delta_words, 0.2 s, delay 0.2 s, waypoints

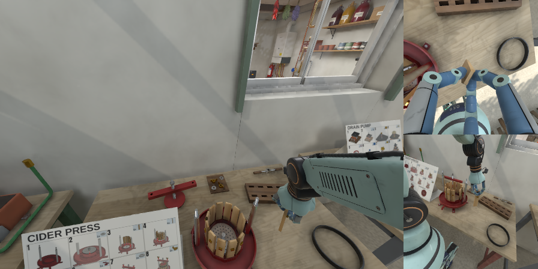R 305 476 292, 22 95 21, 78 -4 -63, 4, tips 0 -16 146, 5 5 145, -6 5 145. Base. Camera 693, 0 50 86, 100 0 0

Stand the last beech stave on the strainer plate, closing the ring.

R left 100 near 40 ccw 15 tipright 1 close 4t500516491i484490488m516490489 B500501500
